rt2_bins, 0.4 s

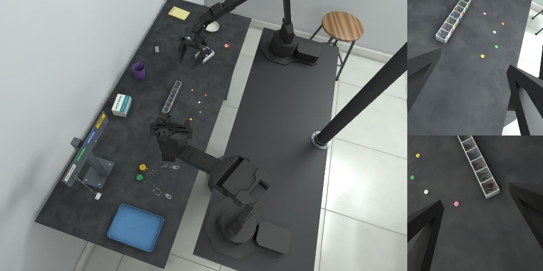R 463 -148 120, 15 68 -72, 98 -21 1, 66. L 392 186 184, 14 -77 -62, -98 -20 2, 66. Camera 180 661 1073, 9 -45 -89, -95 -31 6

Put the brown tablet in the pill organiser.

0 119 109 143 154 125 108 2 128 128 128 128 128 128 0
